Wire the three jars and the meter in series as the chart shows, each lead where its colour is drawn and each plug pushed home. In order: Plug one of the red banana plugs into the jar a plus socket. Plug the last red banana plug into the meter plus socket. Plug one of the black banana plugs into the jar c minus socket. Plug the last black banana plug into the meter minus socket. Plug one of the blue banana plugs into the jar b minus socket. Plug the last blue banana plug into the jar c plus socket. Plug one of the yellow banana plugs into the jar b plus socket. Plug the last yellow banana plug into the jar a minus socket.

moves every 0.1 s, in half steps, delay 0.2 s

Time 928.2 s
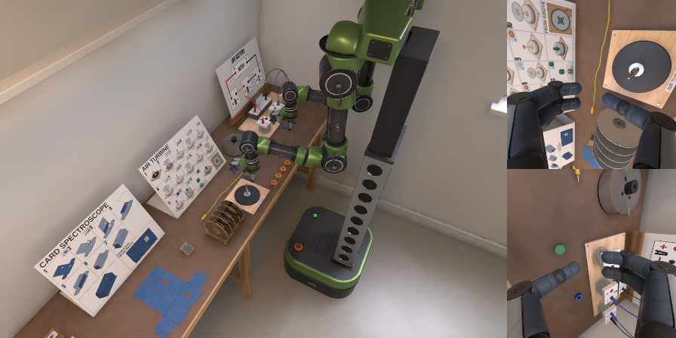C547 R521790589454585527426447542027t500477629i512521631m488521630e618746580 L473789504451583528572556459026t500522629i512479630m488479631e571745482

B501550500
B500544500
B500537500
B500530500
B500522500
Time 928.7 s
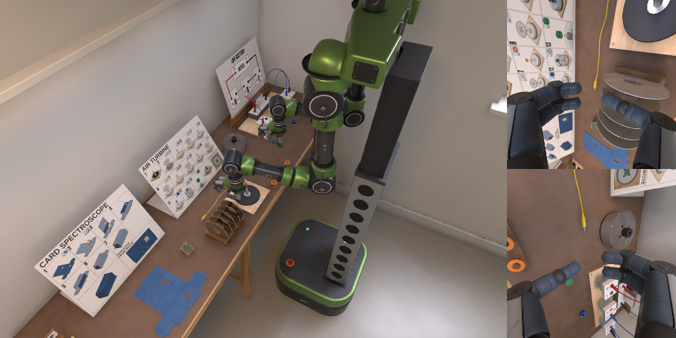C547 R507790563454585527426447542027t500477629i512521631m488521630e605746557 L458789478452583528572556459026t500522629i512479630m488479631e558745459

B500513500
hold
L505498504
hold
hold
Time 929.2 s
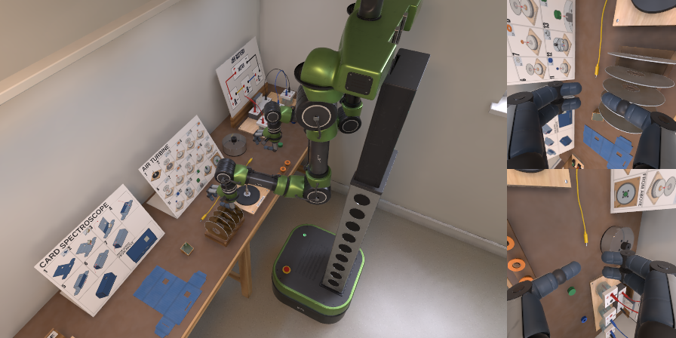C547 R504790557454585527426447542027t500477629i512521631m488521630e602746552 L455789472452583528572556459026t500522629i512479630m488479631e555745453

hold
R496500498 L495502498t500501500i500499500m500499500
R478510510496500494500 L466508511494500493500t500503500i500496500m500496500
R457524522492502490500 L431516526491500487500t500503500
R441532533489502486500 L403520540487502485500
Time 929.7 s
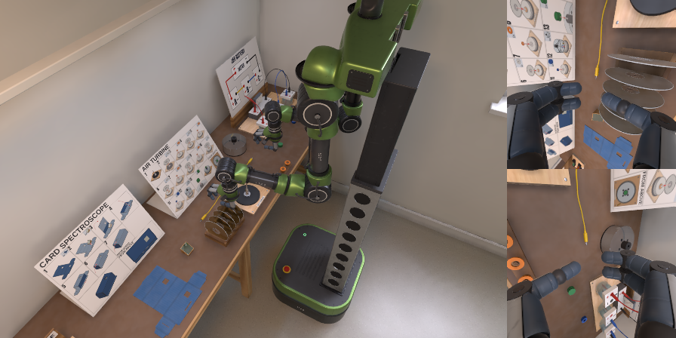C547 R504790558454585526426447542027t500477629i512521631m488521630e601746552 L455790472452583528572556459027t500523629i512479630m488479631e553745454

R437538533487502485500 L391524543488502488500m500499500
R442546531486502483500 L391530543487502485500
R454556525487502481500 L400538541486502483500
R471562520486502478500 L424554532485500476500
R484566515487502476500 L452568524484500468500
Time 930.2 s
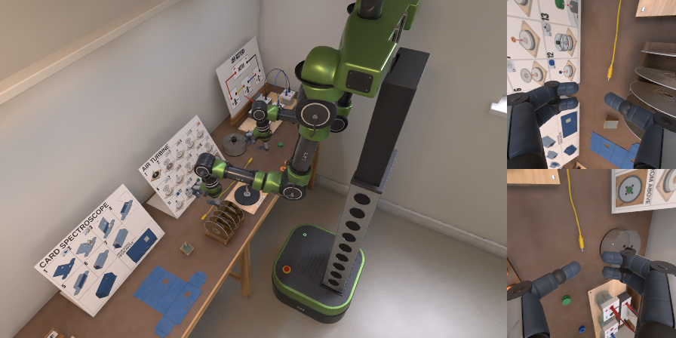C547 R492798564464591519422459547027t500477629i512521631m488521630e582744553 L435795480461590520577544454033t500525630i512475630m488475631e525744459

R495566511486502474500 L484576510483498464500
R501566507486500472500 L510578502482498463500
R504562506487500475500 L527578494482498463500
R505558504487500475500 L533574491483498464500
R504552502488500477500 L531562490487498475500
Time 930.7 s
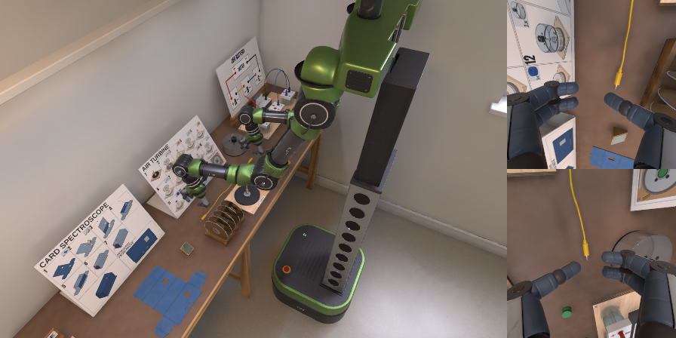C547 R489814567484598509416481551027t500477629i512521631m488521630e568741556 L429813483486599507585516450033t500525630i512475630m488475631e504736466

R504546502488500479500 L524550491493500486500
R504534500491500485500 L515534496
R504520500 L508520497
L504508500
hold
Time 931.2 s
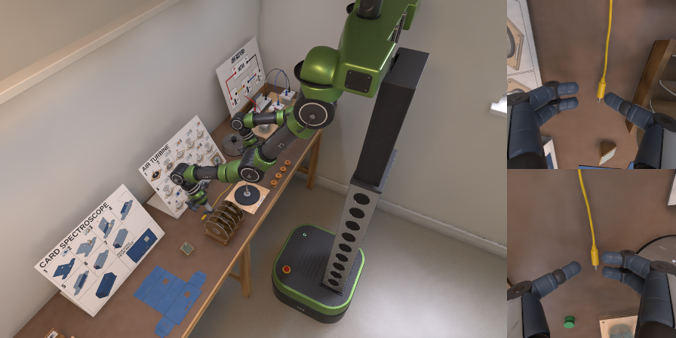C547 R490823567497600502414496552027t500477629i512521631m488521630e556736559 L433823482497600502586503450033t500525630i512475630m488475631e496731468

hold
hold
hold
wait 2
R504496500 L504496500
hold
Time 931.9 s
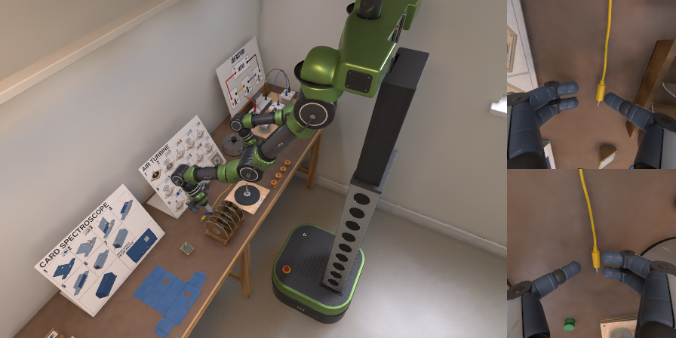C547 R490824567497600502414497552027t500477629i512521631m488521630e556735560 L433824482497600502586503450033t500525630i512475630m488475631e495731469

hold
hold
hold
R498514504t500501500i500499500m500499500 L500510500t500502500i500498500m500498500
R496526505499498502500t500504498i500497499m500497499 L500520500
R496532505t500501500i500499500m500499500 L500526500
